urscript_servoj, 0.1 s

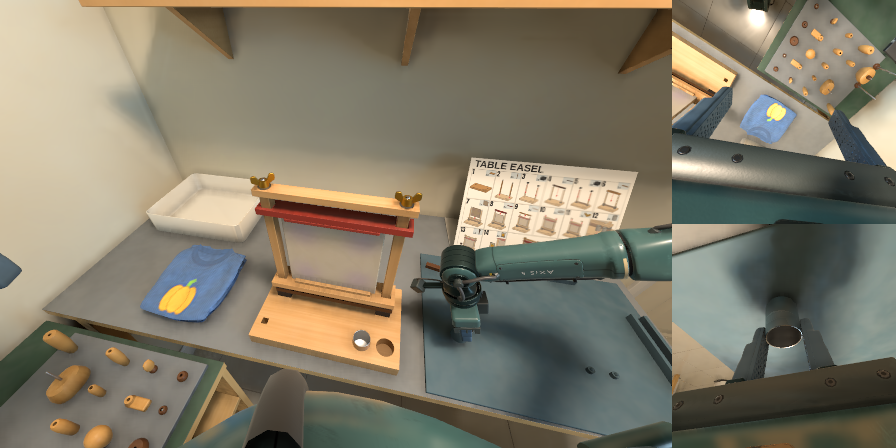R joints 80 60 -118 111 -114 79 -8, 338 -350 52, -13 -32 -94, 93 -38 0, 37. L joints 126 73 -85 124 -57 115 -121, 290 300 440, 0 0 -100, 0 100 0, 110. Torso joints 432. Base. Camera 112 -14 608, 74 -13 -66, -17 -99 0
servoj([1.3951, 1.0505, -2.0508, 1.9453, -1.9861, 1.3743, -0.1462]) # right
rq_move(169) # right
servoj([2.1913, 1.2794, -1.4866, 2.1667, -1.0021, 2.0061, -2.1159]) # left
rq_move(0) # left
set_torso([0.432])
set_base([0.000, 0.000, 0.0000])

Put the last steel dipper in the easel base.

servoj([1.4214, 1.0744, -2.0399, 1.9830, -1.9726, 1.4070, -0.1487]) # right
rq_move(180) # right
